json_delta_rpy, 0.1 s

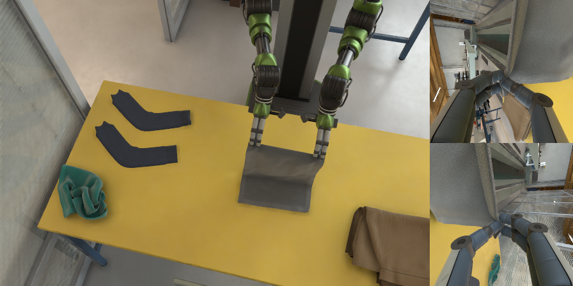R 714 -96 1050, 92 0 -40, 40 0 92, 0, tips 0 -7 145, 12 5 146, -12 5 146. L 714 126 1050, 91 0 -41, -41 0 -91, 0, tips 0 8 144, 12 -4 146, -12 -5 146. Base. Camera 1405 -36 2328, -45 -14 -88, -23 97 -3

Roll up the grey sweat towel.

{"right": {"position": {"x": -9.2, "y": -0.4, "z": -7.0}, "rotation": {"roll": -0.1, "pitch": 0.4, "yaw": 0.0}}, "left": {"position": {"x": -9.2, "y": -0.6, "z": -7.0}, "rotation": {"roll": -0.2, "pitch": 0.4, "yaw": 0.0}}}
